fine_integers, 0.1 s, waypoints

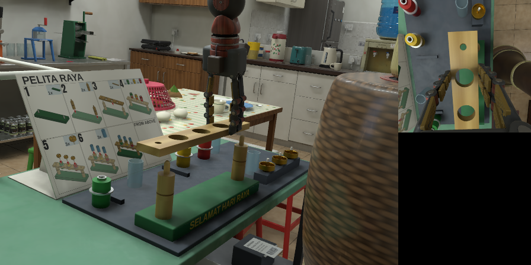R 502 -101 193, 2 -14 -99, -99 -11 0, 57. Camera -76 680 410, 62 -75 -25, -75 -65 9
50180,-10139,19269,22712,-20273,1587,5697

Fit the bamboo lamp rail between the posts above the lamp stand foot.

47529,-10400,18609,22635,-20385,1598,4775
